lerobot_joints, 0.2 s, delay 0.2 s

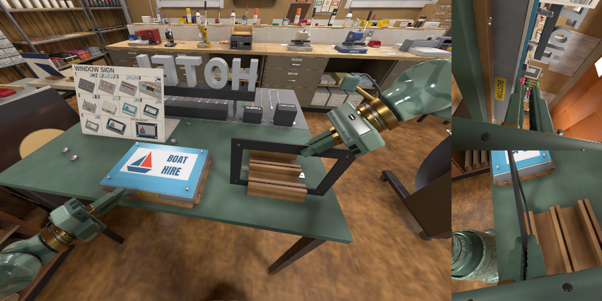R joints 104 70 -81 120 -83 78 -56, 445 -196 194, 10 64 -76, 99 -15 0, 4. L joints 45 94 -90 127 56 51 65, 405 300 62, 80 -60 -3, 4 0 100, 9. Torso joints 260. Base. Head 0 44. Camera 181 0 449, 72 0 -70, 0 -100 0
{"right_j1.pos": 104.0, "right_j2.pos": 70.4, "right_j3.pos": -80.7, "right_j4.pos": 119.5, "right_j5.pos": -83.5, "right_j6.pos": 77.8, "right_j7.pos": -56.1, "right_grip.pos": 4, "left_j1.pos": 45.0, "left_j2.pos": 93.9, "left_j3.pos": -90.0, "left_j4.pos": 126.6, "left_j5.pos": 55.6, "left_j6.pos": 51.4, "left_j7.pos": 65.2, "left_grip.pos": 8, "t1.pos": 260.4, "forward.pos": 0.0, "left.pos": 0.0, "turn_left.pos": 0.0, "pan.pos": 0.1, "tilt.pos": 44.0}

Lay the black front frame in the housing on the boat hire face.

{"right_j1.pos": 108.2, "right_j2.pos": 68.7, "right_j3.pos": -77.9, "right_j4.pos": 117.0, "right_j5.pos": -82.3, "right_j6.pos": 84.1, "right_j7.pos": -56.1, "right_grip.pos": 0, "left_j1.pos": 46.7, "left_j2.pos": 98.4, "left_j3.pos": -86.0, "left_j4.pos": 130.7, "left_j5.pos": 54.4, "left_j6.pos": 48.8, "left_j7.pos": 70.3, "left_grip.pos": 36, "t1.pos": 260.5, "forward.pos": 0.0, "left.pos": 0.0, "turn_left.pos": 0.0, "pan.pos": 0.0, "tilt.pos": 44.0}
